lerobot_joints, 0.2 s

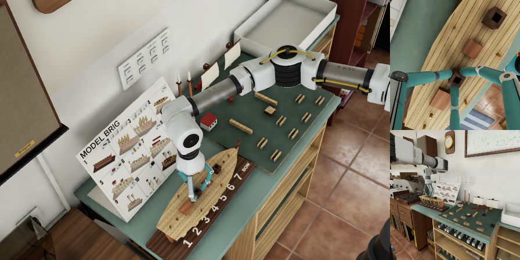R joints 83 16 -91 65 -94 87 65, 596 4 950, -4 -2 -100, -96 28 4, 17, tips 0 -12 197, 14 7 198, -15 8 198. Torso joints 439. Base. Camera 291 669 2112, 26 -59 -76, -94 -34 -6
{"j1.pos": 83.0, "j2.pos": 16.1, "j3.pos": -90.8, "j4.pos": 64.6, "j5.pos": -94.2, "j6.pos": 86.7, "j7.pos": 64.8, "grip.pos": 9, "thumb_x.pos": 0.0, "thumb_y.pos": -11.6, "thumb_z.pos": 196.8, "index_x.pos": 13.8, "index_y.pos": 7.4, "index_z.pos": 198.2, "middle_x.pos": -14.8, "middle_y.pos": 7.9, "middle_z.pos": 198.1, "t1.pos": 438.8, "forward.pos": 0.0, "left.pos": 0.0, "turn_left.pos": 0.0}

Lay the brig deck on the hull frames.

{"j1.pos": 82.9, "j2.pos": 16.1, "j3.pos": -90.9, "j4.pos": 64.5, "j5.pos": -94.2, "j6.pos": 86.7, "j7.pos": 64.7, "grip.pos": 11, "thumb_x.pos": 0.0, "thumb_y.pos": -13.4, "thumb_z.pos": 197.2, "index_x.pos": 15.4, "index_y.pos": 8.4, "index_z.pos": 198.5, "middle_x.pos": -16.3, "middle_y.pos": 8.9, "middle_z.pos": 198.3, "t1.pos": 438.7, "forward.pos": 0.0, "left.pos": -0.1, "turn_left.pos": 0.0}
